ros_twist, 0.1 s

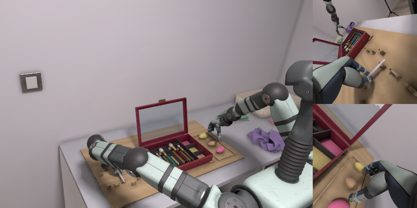R 566 -241 929, -1 0 -100, 98 -18 0, 72, tips 13 -3 105, 18 81 105, 3 81 105, -10 83 102. L 581 302 876, 1 0 -100, 1 100 0, 0, tips 12 -31 104, 13 -46 106, 6 -37 57, -8 -34 51. Base. Camera -226 695 1670, 74 -51 -45, -53 -84 8

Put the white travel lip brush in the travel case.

right_twist: {linear: {x: 0.000, y: 0.000, z: 0.000}, angular: {x: 0.00, y: 0.00, z: 0.00}}
right_gripper: {position: 0.072}
right_thumb: {thumb_x: 0.000, thumb_y: 0.000, thumb_z: 0.000}
right_index: {index_x: 0.000, index_y: 0.000, index_z: 0.000}
right_middle: {middle_x: 0.000, middle_y: 0.000, middle_z: 0.000}
right_ring: {ring_x: 0.000, ring_y: 0.000, ring_z: 0.000}
left_twist: {linear: {x: 0.002, y: 0.003, z: 0.034}, angular: {x: 0.00, y: 0.00, z: 0.00}}
left_gripper: {position: 0.000}
left_thumb: {thumb_x: 0.004, thumb_y: 0.011, thumb_z: 0.006}
left_index: {index_x: 0.000, index_y: 0.000, index_z: 0.000}
left_middle: {middle_x: 0.000, middle_y: 0.000, middle_z: 0.000}
left_ring: {ring_x: 0.000, ring_y: 0.000, ring_z: -0.010}
cmd_vel: {linear: {x: 0.000, y: 0.000}, angular: {z: 0.00}}
